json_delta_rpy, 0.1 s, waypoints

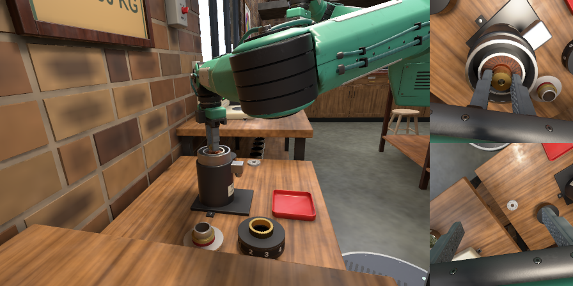R 424 20 467, 0 0 -100, 0 100 0, 110. L 548 375 197, 1 0 -100, -88 47 0, 26. Camera 119 901 429, 59 -74 -32, -79 -61 -6

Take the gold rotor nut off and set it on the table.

{"right": {"position": {"x": -0.6, "y": -0.2, "z": 0.3}, "rotation": {"roll": 0.1, "pitch": -0.1, "yaw": 0.0}}, "left": {"position": {"x": -0.4, "y": -0.4, "z": 1.7}, "rotation": {"roll": -0.1, "pitch": 0.1, "yaw": 40.3}, "grip": 0.00}}
